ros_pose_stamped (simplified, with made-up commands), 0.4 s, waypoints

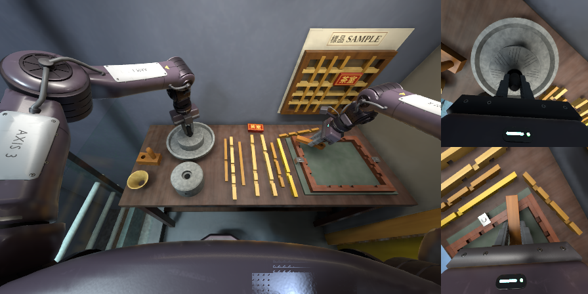R 562 -426 85, 14 29 -95, 89 -45 0, 23. L 610 147 111, 0 0 -100, 50 -87 0, 22. Base. Head 0 53. Camera 132 -2 615, 60 0 -80, 0 -100 0
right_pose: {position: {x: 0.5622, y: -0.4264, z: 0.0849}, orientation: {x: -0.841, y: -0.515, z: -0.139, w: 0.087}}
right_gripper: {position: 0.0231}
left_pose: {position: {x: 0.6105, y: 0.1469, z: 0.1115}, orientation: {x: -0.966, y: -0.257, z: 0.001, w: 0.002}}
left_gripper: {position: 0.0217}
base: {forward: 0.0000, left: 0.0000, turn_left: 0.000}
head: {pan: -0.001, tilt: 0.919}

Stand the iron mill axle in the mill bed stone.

right_pose: {position: {x: 0.5622, y: -0.4264, z: 0.0851}, orientation: {x: -0.841, y: -0.515, z: -0.140, w: 0.086}}
right_gripper: {position: 0.0000}
left_pose: {position: {x: 0.6101, y: 0.1470, z: 0.1034}, orientation: {x: -0.966, y: -0.258, z: 0.005, w: 0.003}}
left_gripper: {position: 0.0005}
base: {forward: 0.0000, left: -0.0001, turn_left: 0.000}
